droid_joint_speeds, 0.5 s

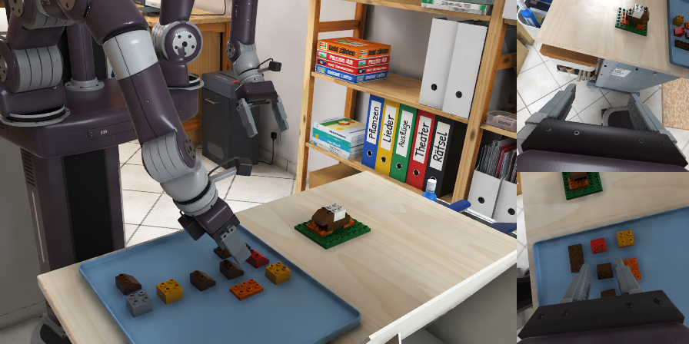R joints 3 38 30 81 56 37 55, 517 -103 58, 14 49 -86, 96 -27 0, 45. L joints 68 7 41 136 100 39 -1, 261 311 108, 60 -18 -78, -22 -97 6, 94. Torso joints 634. Base. Camera 1020 -665 537, -57 71 -41, 77 64 4

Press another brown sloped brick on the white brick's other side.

[0.02, 0.01, 0.01, 0.00, 0.01, 0.00, -0.02, 0.52, 0.00, 0.00, 0.00, 0.00, 0.00, 0.00, 0.00, 0.00, 0.000, 0.000, 0.000, 0.000]
